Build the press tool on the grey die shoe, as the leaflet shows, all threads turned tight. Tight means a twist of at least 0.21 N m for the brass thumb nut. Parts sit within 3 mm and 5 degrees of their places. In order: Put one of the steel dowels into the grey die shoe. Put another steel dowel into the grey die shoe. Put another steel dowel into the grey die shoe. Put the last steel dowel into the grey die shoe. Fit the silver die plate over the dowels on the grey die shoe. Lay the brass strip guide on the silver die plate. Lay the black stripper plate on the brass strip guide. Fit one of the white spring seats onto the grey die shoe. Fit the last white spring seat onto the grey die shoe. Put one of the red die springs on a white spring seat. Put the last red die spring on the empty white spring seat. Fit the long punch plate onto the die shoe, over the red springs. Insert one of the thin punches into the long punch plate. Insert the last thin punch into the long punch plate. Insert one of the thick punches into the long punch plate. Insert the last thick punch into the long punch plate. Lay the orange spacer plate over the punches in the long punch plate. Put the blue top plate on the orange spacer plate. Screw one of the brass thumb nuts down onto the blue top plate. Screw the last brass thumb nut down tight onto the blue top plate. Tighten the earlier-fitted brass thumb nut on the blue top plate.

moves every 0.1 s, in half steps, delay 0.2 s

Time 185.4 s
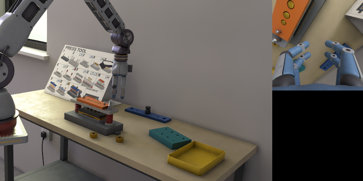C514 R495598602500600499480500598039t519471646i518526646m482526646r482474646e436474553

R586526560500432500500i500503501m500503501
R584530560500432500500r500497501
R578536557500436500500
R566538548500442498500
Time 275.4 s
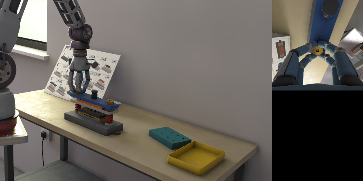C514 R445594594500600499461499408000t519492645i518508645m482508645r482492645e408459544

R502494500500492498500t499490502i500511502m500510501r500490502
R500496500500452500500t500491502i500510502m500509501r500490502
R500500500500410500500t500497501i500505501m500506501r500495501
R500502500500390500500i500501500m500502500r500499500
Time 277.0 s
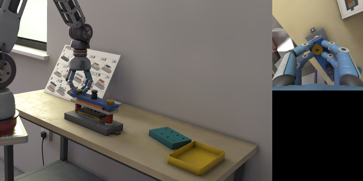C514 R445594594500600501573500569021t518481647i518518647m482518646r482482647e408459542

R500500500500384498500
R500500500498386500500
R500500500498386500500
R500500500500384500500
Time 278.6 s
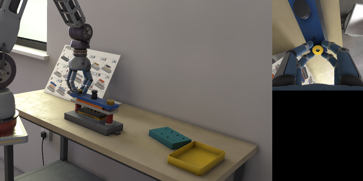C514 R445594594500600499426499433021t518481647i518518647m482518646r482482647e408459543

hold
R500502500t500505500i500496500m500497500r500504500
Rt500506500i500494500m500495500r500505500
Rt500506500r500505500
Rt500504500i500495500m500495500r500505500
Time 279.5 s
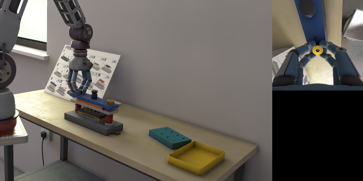C514 R445594594500600499426499433007t518489647i518512647m482512646r482488646e408459543

R500498500500610500500t500504498i500494498m500495498r500505499
R500498500500616500500t500505498i500493498m500494498r500506498
R500498500500616500500t500507497i500491497m500492497r500508497
R500498500502616500500i500490496m500491496
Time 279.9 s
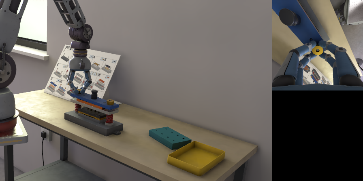C514 R445594594500600499400500499006t519489646i518511646m482512646r482489646e408459543

R500498500502616500500i500491496
R500498500502616502500t500506497i500492496m500492497r500507497
R502498500500614502500m500493497
R502498500500614500500t500505498i500493497
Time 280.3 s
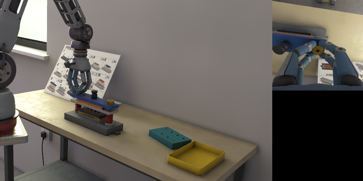C514 R445594594499600500425500566005t519490646i518510646m482511646r482489646e408459543

R500498502500614500500t499505498i500491496m500492497
R500498500502616500500t499507497i500490495m500491496r500508496
R502498500502616500500i500490496r500509496
R502498500500616500500i500491496
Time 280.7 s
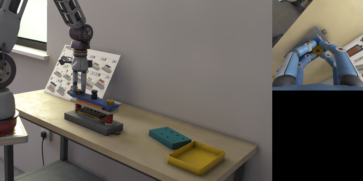C514 R445594594499600500499500600005t519490646i518510646m482511646r482489646e408459543

R500498500500614502500
R500498500502614500500
R502498500502616500500i500490496
R502498500500616500500
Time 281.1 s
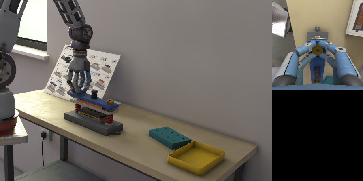C514 R445594594500600501580499560005t519490646i518510646m482511645r482490646e408459543

R500498500500616500500
R500498500500616500500i500491496
R500498500502616500500
R500498500502614500500
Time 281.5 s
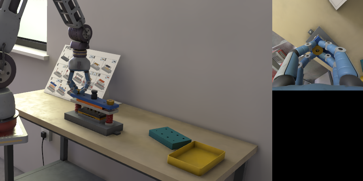C514 R445594594501600501600499490004t519489646i518510646m482511645r482489646e408459543

R500498500500614500500
R500498500500616502500
R500498500500616500500
R500496500500616500500
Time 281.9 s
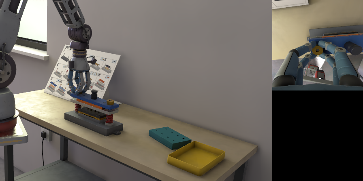C514 R445594594501600500551499414004t518490646i518510646m482511645r482490645e408459543

R500496500500614500500
R500498500502608500500
R500498500500570500500
hold
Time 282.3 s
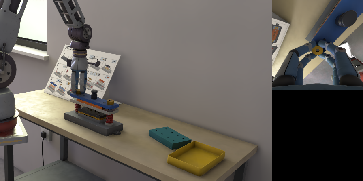C514 R445595594501600499472499404004t518490646i518510646m482511645r482490645e408459544

R500496500500504500500
hold
hold
hold
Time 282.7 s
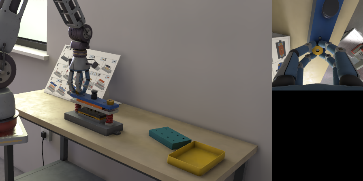C514 R445594594500600499461499408004t518490646i518510646m482511645r482489646e408459544

Rt500505498i500494498m500494498r500506498
Rt500501500i500498500m500498500r500501500
R500494500t500499500i500501500m500501500r500499500
R500496500500492500500
R500498500500456500500t500499499i500501499m500501499r500499499
R500500500500418500500
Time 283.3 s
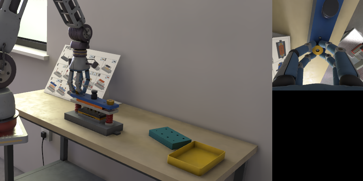C514 R445594594501600499463499407008t519488647i518512647m482513646r482488646e408459543

R500500500500398500500t500496500i500503499m500504500r500497499
R500500500500394498500i500503499m500505500r500497499
R500500500500392498500m500505500r500497500
R500500500498392500500t500498500i500502500m500503500r500499500
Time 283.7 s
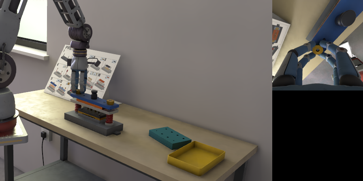C514 R445594594501600500519500402012t519486646i518514646m482514645r482486645e408459543

R500502498498392500500t500498500i500502501m500501501r500499501
R500502500500392500500m500500501r500499501
R500500500500394500500
R500500500500394500500
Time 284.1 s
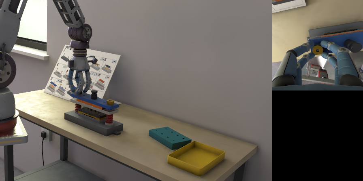C514 R445594594501600500583499444018t519483646i518517646m482518646r482483646e408459543

R500500500500392500500r500499500
R500500500500392500500
R500500500500392498500
R500500500500392498500
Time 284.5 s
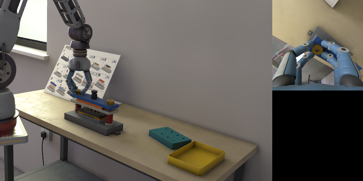C514 R445594594500600501598500518019t519483646i518518647m482518646r482482646e408459543

R500500500498392500500
R500500500498392500500
R500500500500394500500
R500500500500394500500
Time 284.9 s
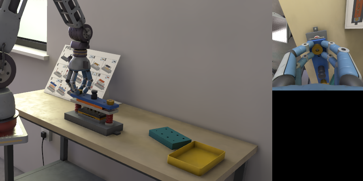C514 R445594594499600501548500588019t519483646i518518647m482518646r482482646e408459543

R500500500500392500500
R500500500500392498500
R500500500500392498500
R500500500498392500500
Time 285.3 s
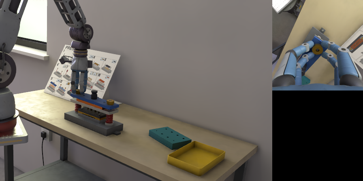C514 R445594594499600501473499596019t519483646i518518647m482518646r482482646e408459543

R500500500498392500500
R500500500500394500500
R500500500500394500500
R500500500500392498500
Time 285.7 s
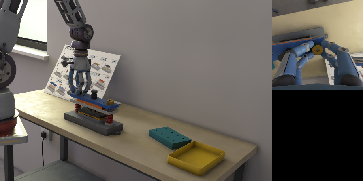C514 R445594594499600499418499557019t519483646i518518647m482518646r482482646e408459543

R500500500500392498500
R500500500500392500500
R500500500498394500500
R500500500498400498500
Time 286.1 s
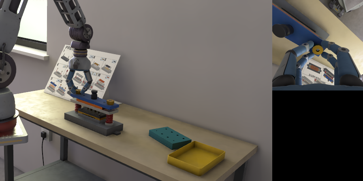C514 R445594594500600499401499483019t519483646i518518647m482518646r482482646e408459543

R500500500500436500500
R500500500500476500500
hold
R500500500500500500500
